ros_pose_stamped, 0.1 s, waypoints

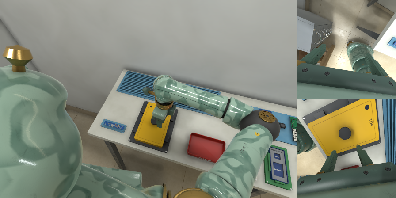R 435 -166 91, -1 -1 -100, 95 -30 -1, 55. L 388 323 132, 0 0 -100, 0 -100 0, 110. Base. Camera 64 -167 751, 58 9 -81, 14 -99 -1
right_pose: {position: {x: 0.4354, y: -0.1659, z: 0.0913}, orientation: {x: 0.806, y: 0.592, z: -0.007, w: 0.001}}
right_gripper: {position: 0.0550}
left_pose: {position: {x: 0.3884, y: 0.3228, z: 0.1320}, orientation: {x: -1.000, y: 0.000, z: 0.000, w: 0.001}}
left_gripper: {position: 0.1100}
base: {forward: 0.0000, left: 0.0000, turn_left: 0.000}

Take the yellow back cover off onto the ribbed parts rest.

right_pose: {position: {x: 0.4472, y: -0.1343, z: 0.0781}, orientation: {x: 0.768, y: 0.641, z: -0.003, w: 0.001}}
left_pose: {position: {x: 0.3879, y: 0.3227, z: 0.1315}, orientation: {x: -1.000, y: 0.000, z: 0.000, w: 0.000}}
base: {forward: -0.0004, left: 0.0000, turn_left: 0.000}
